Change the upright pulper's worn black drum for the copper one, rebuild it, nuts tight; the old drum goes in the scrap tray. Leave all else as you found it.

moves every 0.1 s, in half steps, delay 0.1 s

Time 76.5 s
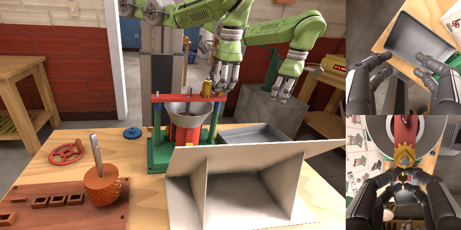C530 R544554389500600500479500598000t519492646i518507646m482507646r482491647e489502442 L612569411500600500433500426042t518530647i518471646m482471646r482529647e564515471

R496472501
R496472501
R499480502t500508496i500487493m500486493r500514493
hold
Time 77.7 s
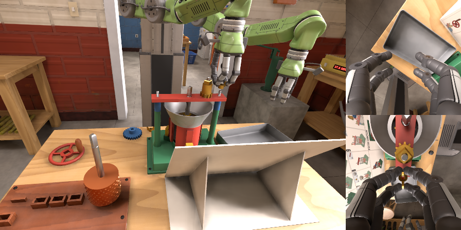C530 R544548389500600500479500598000t519492646i518508646m482507646r482491647e490499442 L612569411500600500433500426042t518530647i518471646m482471646r482529647e564515471

R485500551
R478502573500502500500t500510496m500485493r500516493
R474504588t500511495i500484493m500483492r500518492
R463510597t500512494i500482491m500481490r500519490
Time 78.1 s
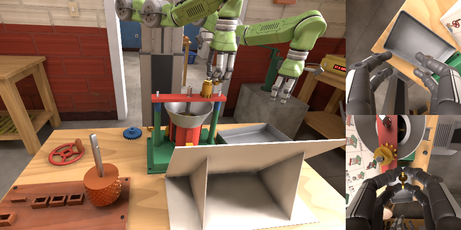C530 R541549400500600500479500598000t519492646i518508646m482507646r482491647e486504449 L612569411500600500433500426042t518530647i518471646m482471646r482529647e564515471

R455516595502502500500t500513494i500481490r500520490
R442524584502504501500
R430532570
R419540548500502502500
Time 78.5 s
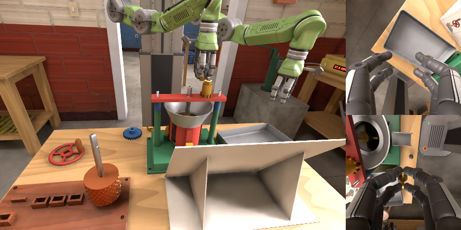C530 R531553419500600499481501598000t519492646i518507646m482507646r482491646e474512463 L612569411500600500433500426042t518530647i518471646m482471646r482529647e564515471

R412548527500504502500
R408554509
R409558499502502501500
R416564493t499510495i500484493m500483492r500517492
